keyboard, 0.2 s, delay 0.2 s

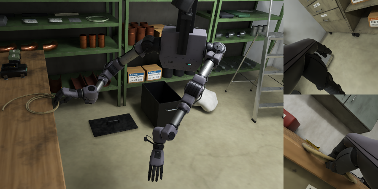R -476 799 1258, -74 60 -29, -55 -80 -24, 0, tips 15 43 124, 21 50 126, 5 45 124, -11 47 122, -28 48 110. L 122 1060 992, 0 100 0, 18 0 98, 96, tips 15 12 123, 26 -105 124, 5 -106 125, -16 -106 122, -40 -102 103. Base. Camera 1687, 3 49 87, 100 -6 0

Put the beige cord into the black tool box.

R> d7 r41 s13 i1 q1
